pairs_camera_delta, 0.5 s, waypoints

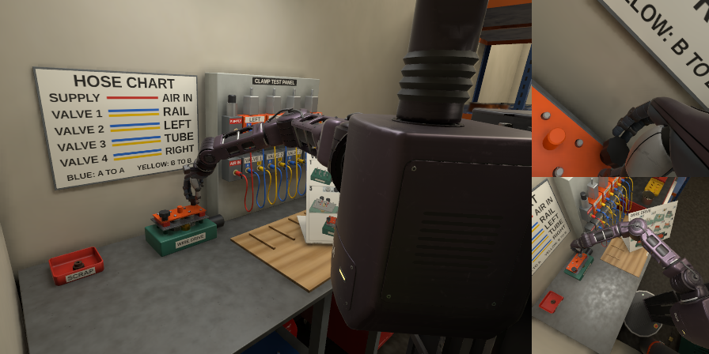R -240 70 988, -3 95 30, -66 -25 71, 38, tips 12 14 105, 20 65 106, 6 64 106, -8 34 54, -18 33 48. Base. Camera 497, 4 -95 -30

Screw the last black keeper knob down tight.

position x=-1 y=-1 z=+2 rotation rx=+1.0 ry=-20.4 rz=-6.1 grip=-1 thumb thumb_x=+0 thumb_y=+1 thumb_z=+0 index index_x=+0 index_y=+0 index_z=+0 middle middle_x=+0 middle_y=+0 middle_z=+0 ring ring_x=+0 ring_y=+0 ring_z=+1 little little_x=+1 little_y=+0 little_z=+2 | base forward=+0 left=+0 turn_left=+0.0
